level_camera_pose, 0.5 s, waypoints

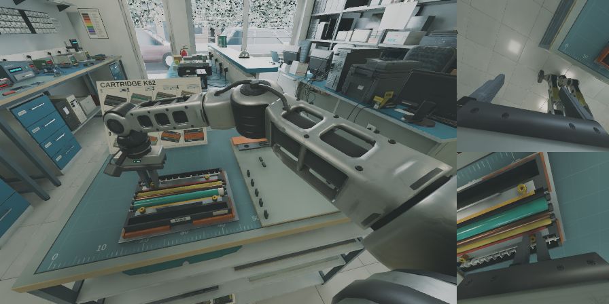R -229 365 331, 0 100 1, -100 0 -9, 13. L -478 208 14, 0 100 0, 91 0 42, 110. Base. Head -25 37. Camera 429, 0 60 80, 100 0 0
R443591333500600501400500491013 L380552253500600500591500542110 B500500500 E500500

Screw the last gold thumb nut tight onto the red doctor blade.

R443591333501600500447500584009
